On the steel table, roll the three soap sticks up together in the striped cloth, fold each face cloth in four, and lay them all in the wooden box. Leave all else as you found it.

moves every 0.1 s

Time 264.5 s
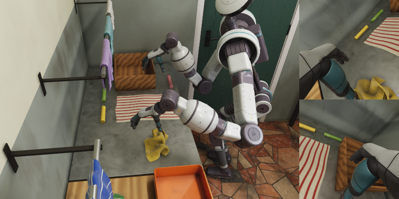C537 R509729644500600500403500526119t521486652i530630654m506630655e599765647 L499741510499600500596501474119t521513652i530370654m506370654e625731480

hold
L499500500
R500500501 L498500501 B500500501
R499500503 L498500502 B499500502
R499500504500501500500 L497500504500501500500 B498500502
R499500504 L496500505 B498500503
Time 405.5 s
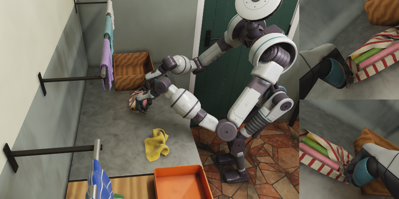C537 R504762631496600501402496520000t520549653i531561655m506560654e597758707 L492761575495600501598505481000t519453653i526436655m506439653e610756517

R497489499500499502500 L499490500500499501500
R495489500500499502500 L498489500500499502500
R494489500500498502500 L497488499500498502500
R492489499501498502500 L496488498501498502500
R491488499501497503500 L495488498501498503500
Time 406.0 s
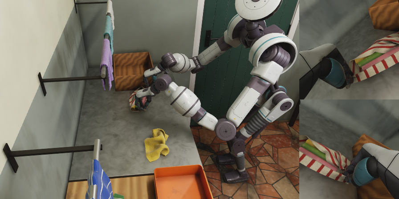C537 R500756630492600501402492517000t520549653i530561655m506560654e594756707 L490755575492600502598508483000t520453653i526436655m506439653e609755517

R489487499500497503500 L495488498500497503500
R489487499500497503500e492492504 L494488498500497503500
R488488499500497503500 L494488498500497503500
R488488500500497503500 L493488498500497503500
R488488499500497503500 L494488498500497503500
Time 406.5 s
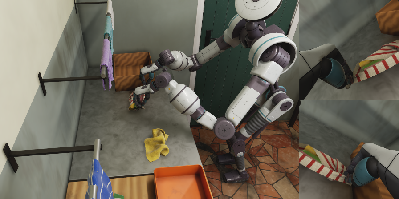C537 R494750630487599501402487511000t520549654i530561655m506560654e590752708 L487748574486599501598514489000t520453653i526436655m506439653e607754518

R488488499500497503500 L494488497500497503500
R489488499500497503500 L494489497500497503500
R489489499500497503500 L494488498500497502500
R490489499500498503500 L495489498500498502500
R490489499500498502500 L495488498500498503500
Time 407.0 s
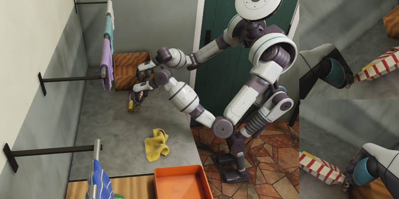C537 R488744629482598501402482507000t520548654i530561654m506560654e586749707 L484742573482598501598518493000t520453653i526436655m506439653e604752519

R490488499500497502500 L494488497500497503500
R489487498500497503500 L494487497500497502500
R489488498500497503500 L494488498500497502500
R489488498500497502500 L494488498500498502500m501506497
R489488498500498502500 L494488497500498502500
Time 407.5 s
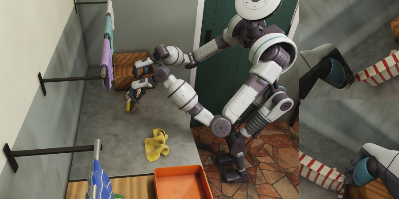C537 R482737628478598500402478502000t519548654i530561654m506560654e582746707 L480736572478598500598522498000t520453653i526436655m506439654e602751520

R489488497500498503500 L494488497500497503500
R490489497500497503500e493492501 L494489497500497503500
R490489498500497502500e493492502 L495489497500498502500
R491489498500498502500e493493500 L495490498500498502500
R492492497500498502500 L496492498
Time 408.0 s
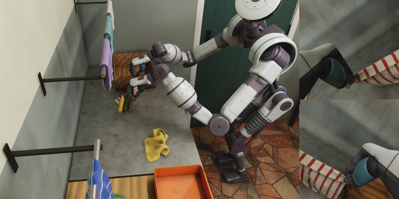C537 R476732626474597499403474498000t519548654i530561654m506560654e578742706 L477730570474597500596526503000t521453653i526436655m506439654e599749521

R493493498 L496492498499498501500
R494493499500499501500 L496493498499498501500
R495495499500499501500 L497496499500499501500
R497497499500499501500 L499498499
L500499499
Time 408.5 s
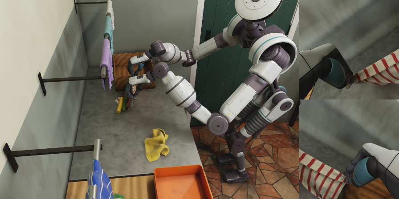C537 R473729626473596499404473496000t519548654i530561654m506560654e577741705 L476728570473596499596527504000t521453653i526436655m506439654e597748522

hold
hold
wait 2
R498497500500499501500 L499497500500499501500
R497494500 L498494500
R496491500500499501500 L497491500500499501500
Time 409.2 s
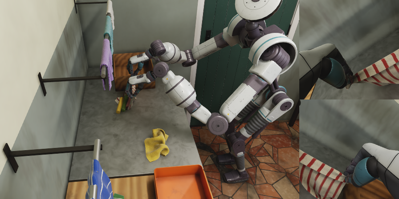C537 R473728626472596498404472495000t519548654i530561654m506560654e576740706 L475726569472596499596528505000t521453653i526436655m506439654e597747522

R495490499499499501500 L497489499500499501500e494494498
R494487499499499502500 L496487499499499502500
R494486499500499502500 L496485499499499502500
R494484500500499502500 L496484500500499502500
R493484500500499502500 L496483500500499502500
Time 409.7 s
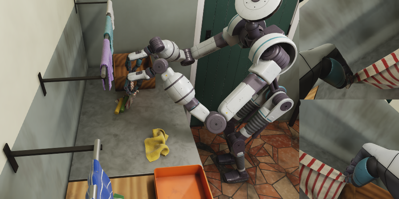C537 R470721625469595497405469494000t519548654i530561654m506560654e573737705 L473720569469595498595531507000t521453653i526436655m506439654e593744522

R493482499500498503500 L496481499500498502500
R494481499500498503500 L496480499500498503500
R494481500500499503500 L496481500
R494481500e493489500 L496481500499499502500
R495481500499499502500e493489501 L496480500499499502500
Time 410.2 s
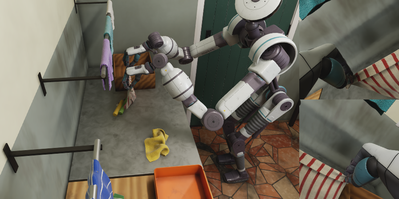C537 R466711625465594497407465492000t519548654i530561654m506560654e570733704 L471710569466594497593535509000t521453653i526436655m506439654e589740523

R497481500499499502500 L497481500500499502500
R498482500500499502500 L498482499500500502500
R498480499500500502500 L499481499500500503500
R499481499500500502500 L500481499
R499481499500500502500 L499481499500500502500
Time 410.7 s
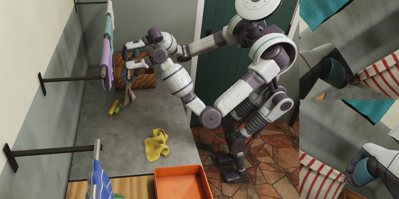C537 R464701625462592496408462491000t519548654i530561654m506560654e566728703 L470700569462592496592538509000t521453653i526436655m506439654e585736524

R499479500500500502500 L499478499
R500478499500500502500 L499478499499500502500
R500476499500500502500 L499477498
R500476498500500502500 L500476498500500502500
R500477498500500502500 L500476498500500502500e492487497
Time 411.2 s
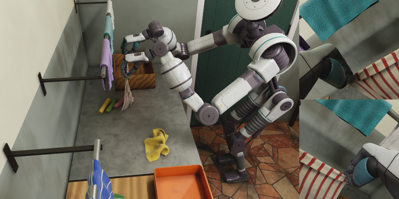C537 R464689624459591496409459491000t519548654i530561654m507560654e562723701 L469688568459591496591541509000t521453653i526436655m506439654e581731524

R500477498 L500477498500500502500
R499477498500500502500e492486498 L499477498
R499478498e493486499 L499478498500500501500
R500479499 L500479498500500502500
R500481499499500501500 L500482498
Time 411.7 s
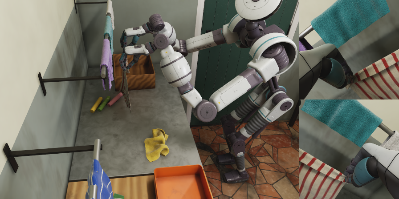C537 R464678623457590496410457491000t519548654i530561654m507560654e558716699 L469676567456590496589544509000t521453653i526436655m506439654e577724524

R500484498 L500484498500500501500
R500486498500500501500 L500485499500500501500
R500489499 L500489499
R500491500500500501500 L500491499
hold
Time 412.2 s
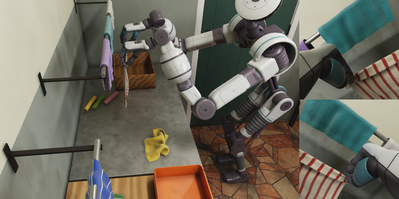C537 R464671622455589495411455492000t519548654i530561654m507560654e556713697 L469669566455589496589545509000t521453653i526436655m506439654e575720524

hold
R500500500
hold
hold
hold
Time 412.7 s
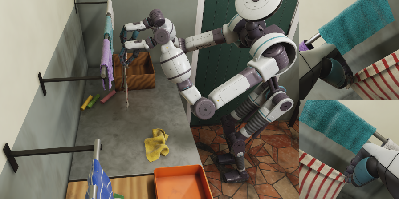C537 R464670622455589495411455492000t519548654i530561654m507560654e556713697 L469669566455589496589545509000t521453653i526436655m506439654e574720524

hold
hold
hold
hold
hold
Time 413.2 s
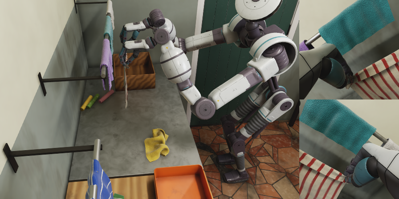C537 R464670622455589495411455492000t519548654i530561654m507560654e556713697 L469669566455589496589545509000t521453653i526436655m506439654e574720524

hold
hold
hold
hold
hold
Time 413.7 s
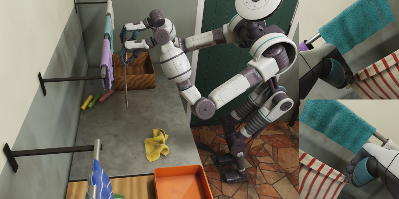C537 R464670622455589495411455492000t519548654i530561654m507560654e556713697 L469669566455589496589545509000t521453653i526436655m506439654e574720524

hold
hold
hold
hold
hold
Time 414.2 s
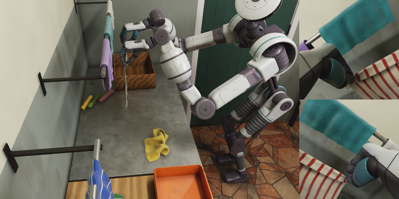C537 R464670622455589495411455492000t519548654i530561654m507560654e556713697 L469669566455589496589545509000t521453653i526436655m506439654e574720524

hold
hold
hold
hold
hold
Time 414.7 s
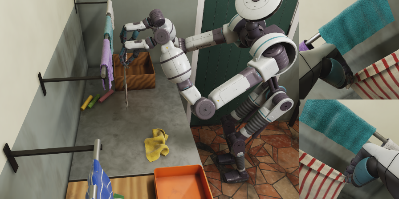C537 R464670622455589495411455492000t519548654i530561654m507560654e556713697 L469669566455589496589545509000t521453653i526436655m506439654e574720524

hold
hold
hold
R501505500 L501504500
R502510499 L502510499
R502516499 L503516499
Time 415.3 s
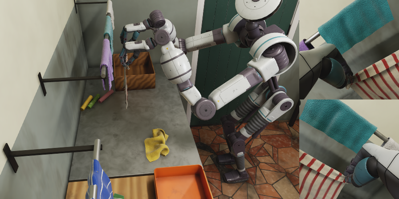C537 R464672622455589495411455492000t519548654i530561654m507560654e557714698 L469671566455589496589545509000t521453653i526436655m506439654e575721524

R503518499 L503518499
R505521499500500499500 L504521499500500499500
R506522499 L506522499
R508522500500500498500 L509523500500500498500
R511523501e509512509 L511523501
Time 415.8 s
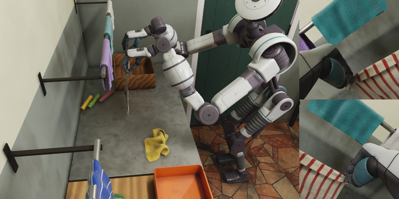C537 R467683622457590495410456492000t519548654i530561654m507560654e561721699 L472682566457590496590544509000t521453653i526436655m506439654e581729522

R515523501501500498500 L515523502500500498500
R520526502501500498500 L520524502500500498500
R525525503500500497500 L525526502500500497500e518518492
R528527503500500497500 L528527503500500497500e520519491
R530527503500500497500 L530527503500500497500
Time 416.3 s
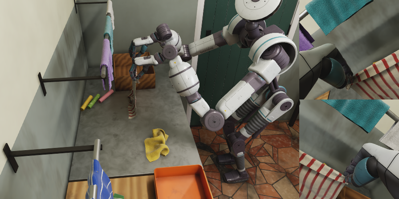C537 R478697623460592496409460492000t519548654i530561654m507560654e568730705 L483695567460592496591540509000t521453653i526436655m506439654e590739519

R532528503501500497500 L532528504500500496500
R533528504501500496500 L534529504500500496500
R534529503501500496500 L535529504500500496500
R534529503500500496500e521516513 L535529503500500496500
R534529503500500496500 L534528503500500496500
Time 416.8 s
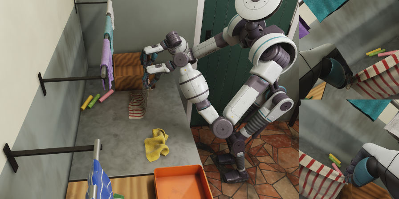C537 R496712625465594496407465491000t519548654i530561654m506560654e579741711 L502710569465594496593535509000t521453653i526436655m506439654e604750516

R532528503501500496500 L532528503500500496500
R530529503501500496500 L530528503501499496500
R528529503501500496500 L528528503501499496500
R528529503500500495500 L528529503500500495500e525513494
R528529502500500495500 L528529504500500495500e526511493
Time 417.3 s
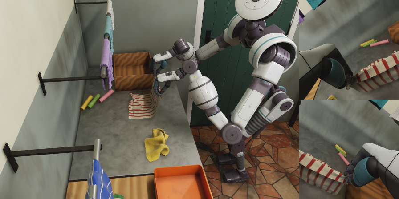C537 R513727627471596497405471491000t519548654i530561654m506560654e591749717 L518726570471596497595529510000t521453653i526436655m506439654e618759514

R528530502501499496500 L529529503500500495500e527512494
R528530503501500496500 L529530503500500495500
R529530504501500495500e523510512 L529531504500500495500
R528529503500500495500e523508512 L528529504500500495500
R527529503500500495500 L528529503500500496500
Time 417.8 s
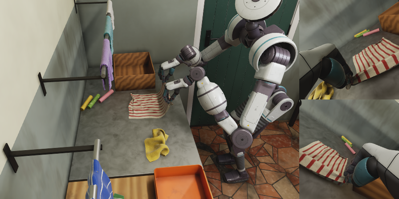C537 R528743628479598497403478491000t519548654i530561654m506560654e604755723 L533741572479598498597521510000t520453653i526436655m506439654e634765511

R527528503501500496500 L527528503501500496500
R526526503501500497500 L526526503501500496500
R525524502500500497500 L525523503500500497500
R525522503500500497500 L525521503500500497500
R524519503e520503511 L525520503
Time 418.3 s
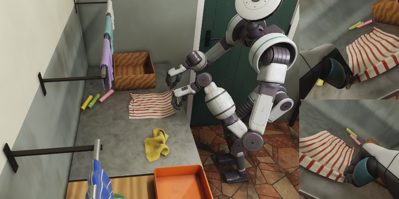C537 R542756630484599498402484491000t519548654i530561654m507560654e617760728 L547754574484599499598516510000t520453653i526436655m506439654e650769510

R524518503501500499500 L524518503
R524516502501500499500 L524516503500500499500e526501493
R523515502500500498500 L523515503
R521514502 L522514503500500499500
R519514502 L519514502
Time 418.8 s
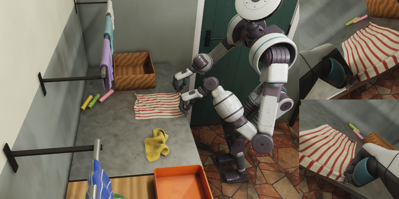C537 R555764631486599498401486491000t519548654i530561654m507560655e628761733 L560763575486599499598514510000t520453653i526436655m506439654e665770507

R515512502 L515512502
R511511501 L511512501
R508511501 L508511501
R507511501 L507511500
R506510501e507498506 L506510500
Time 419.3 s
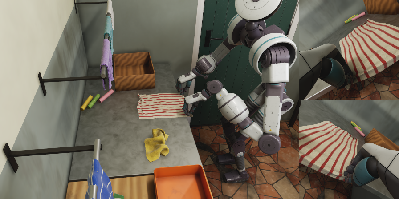C537 R561771632486599498401486491000t519548654i530561654m507560655e635762735 L566769576486599499598514510000t520453653i526436655m506439654e674770506

R505509500 L505509500
R503507500 L504507501
R502505500 L502505500
L501503500
R500502500
